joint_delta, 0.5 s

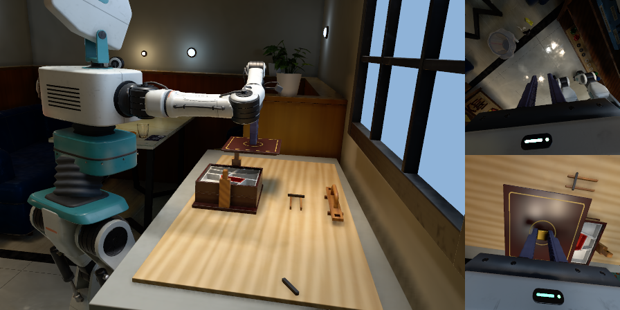R joints 90 75 -72 101 -88 107 -86, 419 -426 196, 2 -1 -100, -92 -38 -1, 28. L joints 84 62 -67 113 -86 108 49, 408 294 183, 0 0 -100, -5 -100 0, 28. Torso joints 353. Base. Camera -767 -1063 519, 82 50 -27, 53 -85 4

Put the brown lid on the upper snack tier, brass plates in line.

R483712536739591491541472 L500500500500499500500500
